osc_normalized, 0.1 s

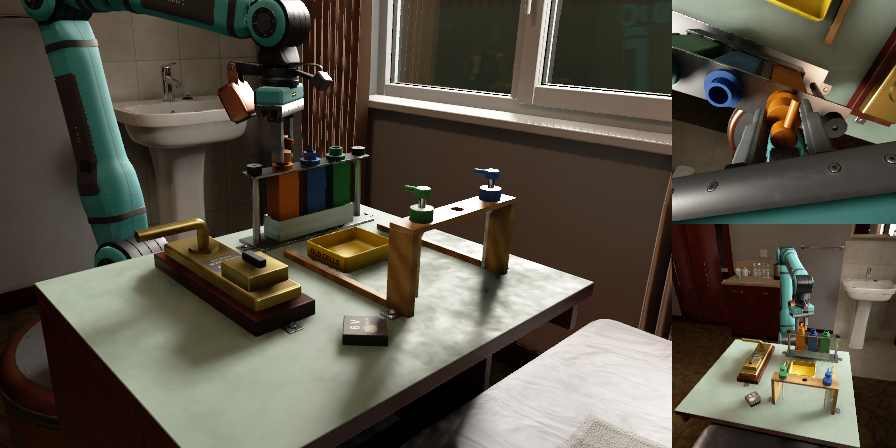R 449 127 162, 0 0 -100, 51 -86 0, 32. Camera 1263 -512 386, -68 65 -33, 69 73 1

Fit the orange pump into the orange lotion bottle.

[0.000, 0.000, 0.000, 0.000, 0.000, 0.000, 1.00]
